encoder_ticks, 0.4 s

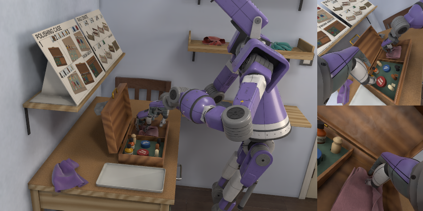R joints 32 12 -37 83 -4 -56 38, 524 -67 27, 13 1 -99, 99 5 13, 9, tips 15 30 124, 15 64 126, 6 44 74, -10 40 66. L joints 38 68 -42 127 55 -46 16, 406 176 213, 14 -11 -98, -77 61 -18, 24, tips 15 -19 124, 15 -74 125, 6 -43 74, -10 -40 66. Torso joints 523. Base. Camera 238 1416 826, 12 -91 -39, -99 -15 5
2411,2186,1631,2997,2003,1410,2485,9,15,30,124,15,64,126,6,44,74,-10,40,66,2485,2819,1574,3497,2673,1522,2231,24,15,-19,124,15,-74,125,6,-43,74,-10,-40,66,523,0,0,2048

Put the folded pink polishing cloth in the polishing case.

2427,2182,1633,2990,2022,1391,2472,24,15,16,124,15,72,125,6,44,75,-10,41,65,2485,2819,1574,3497,2673,1522,2231,24,15,-19,124,14,-74,125,6,-43,74,-10,-41,66,523,0,0,2048
